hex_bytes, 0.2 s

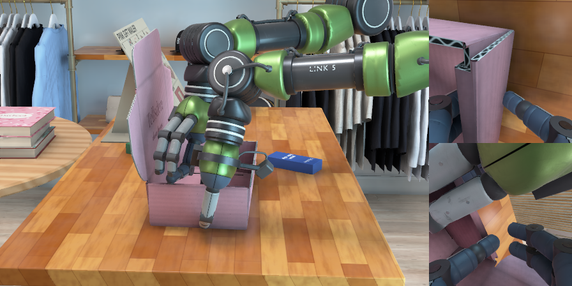R -70 327 996, -33 61 -72, -25 -79 -56, 9, tips 0 -10 143, 12 16 147, -12 16 146. L -13 401 990, -18 93 32, -10 31 -95, 6, tips 0 10 144, 12 -12 146, -12 -14 144. Base. Camera 422, 0 27 96, 100 0 0

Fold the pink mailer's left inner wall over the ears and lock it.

8047DC80D8008008009DB800800800800800800800800800800800800800800800FFF800800800800800800800800800800800800
